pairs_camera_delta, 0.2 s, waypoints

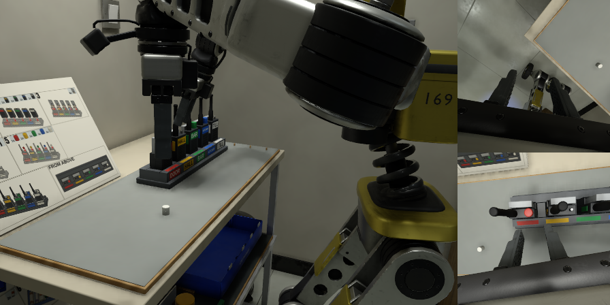R -121 -85 986, -38 87 33, 22 -26 94, 34. L -90 -13 533, -4 96 29, -14 -29 95, 54. Base. Camera 1180, 4 -96 -28

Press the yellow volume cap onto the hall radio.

R: position x=+9 y=-30 z=+20 rotation rx=+0.4 ry=-5.1 rz=-2.0 | L: position x=+0 y=+0 z=+0 | base forward=+0 left=+0 turn_left=+0.0
